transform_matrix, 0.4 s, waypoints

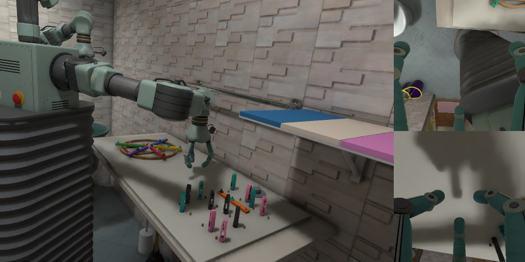R 245 -557 916, 0 0 -100, -73 -68 1, 49, tips 0 -33 147, 27 16 147, -28 16 147. L 326 53 1166, 0 0 -100, 0 -100 0, 142, tips 0 82 147, 71 -41 147, -71 -41 147. Base. Camera -642 -867 1279, 91 33 -25, 36 -93 10
right matrix: 0.682 -0.731 -0.005 0.245 -0.731 -0.682 -0.004 -0.557 0.000 0.006 -1.000 0.916; gripper: 0.049; thumb: 0.000 -0.033 0.147; index: 0.027 0.016 0.147; middle: -0.028 0.016 0.147
left matrix: 1.000 0.000 -0.002 0.326 0.000 -1.000 0.001 0.053 -0.002 -0.001 -1.000 1.166; gripper: 0.142; thumb: 0.000 0.082 0.147; index: 0.071 -0.041 0.147; middle: -0.071 -0.041 0.147
base: 0.000 0.000 0.000

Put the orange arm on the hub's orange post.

right matrix: -0.078 -0.997 -0.010 0.184 -0.997 0.078 -0.017 -0.658 0.017 0.009 -1.000 0.922; gripper: 0.048; index: 0.028 0.016 0.147; middle: -0.028 0.017 0.147
